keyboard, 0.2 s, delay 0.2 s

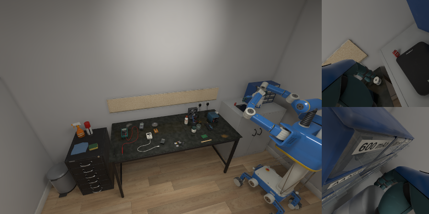R 1412 951 1778, 0 100 0, 88 0 47, 92, tips 15 -10 124, 21 97 126, 4 97 126. L 1086 926 1553, 0 100 0, 41 0 -91, 96, tips 15 12 123, 21 -106 124, 4 -106 125. Base. Camera 1328, 0 53 85, 100 0 0

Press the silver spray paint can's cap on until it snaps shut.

R> d12 r22 s34 q2 x6
